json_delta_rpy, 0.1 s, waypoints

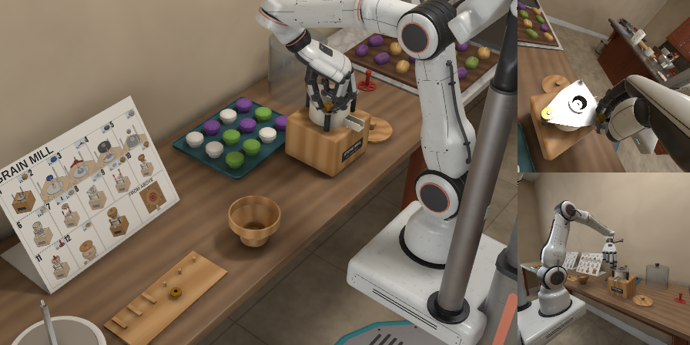R 472 -114 217, -2 0 -100, -81 -58 1, 18, tips 19 46 177, 35 86 179, 8 86 178, -13 57 86, -31 57 78. Base. Camera -418 1211 1275, 50 -59 -63, -76 -65 1

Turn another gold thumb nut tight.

{"arm": {"position": {"x": 0.6, "y": -0.2, "z": -0.5}, "rotation": {"roll": 0.1, "pitch": 0.1, "yaw": 0.0}, "grip": 0.20, "thumb": {"thumb_x": 0.9, "thumb_y": -4.7, "thumb_z": 0.0}, "index": {"index_x": -0.9, "index_y": 5.0, "index_z": -0.1}, "middle": {"middle_x": 0.0, "middle_y": 5.9, "middle_z": 0.0}, "ring": {"ring_x": 0.0, "ring_y": 0.0, "ring_z": 3.1}, "little": {"little_x": 1.0, "little_y": 0.0, "little_z": 2.1}}, "base": {"forward": 0.1, "left": 0.0, "turn_left": 0.0}}
